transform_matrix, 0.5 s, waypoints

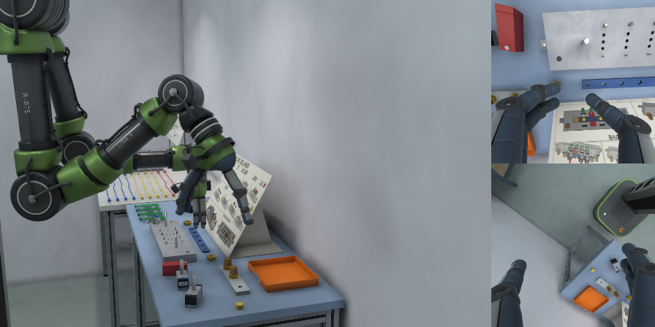R 401 -361 1147, 0 0 -100, -70 71 0, 126, tips 0 -75 146, 12 74 147, -12 74 147. L 497 270 920, 2 1 -100, 13 99 1, 35, tips 0 26 145, 12 -26 146, -12 -26 147. Base. Camera 175 -1329 1453, 28 94 -21, 96 -29 0
right matrix: -0.709 -0.705 -0.001 0.401 -0.705 0.709 0.001 -0.361 0.000 0.001 -1.000 1.147; gripper: 0.126; thumb: 0.000 -0.075 0.146; index: 0.012 0.074 0.147; middle: -0.012 0.074 0.147
left matrix: -0.991 0.129 0.016 0.497 0.129 0.992 0.006 0.270 -0.015 0.008 -1.000 0.920; gripper: 0.035; thumb: 0.000 0.026 0.145; index: 0.012 -0.026 0.146; middle: -0.012 -0.026 0.147
base: 0.000 0.000 0.000

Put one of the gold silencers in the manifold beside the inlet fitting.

right matrix: -0.709 -0.705 0.002 0.401 -0.705 0.709 0.001 -0.361 -0.002 0.000 -1.000 1.147
left matrix: -0.466 0.885 0.008 0.541 0.885 0.466 -0.008 0.153 -0.011 0.003 -1.000 0.919; gripper: 0.036
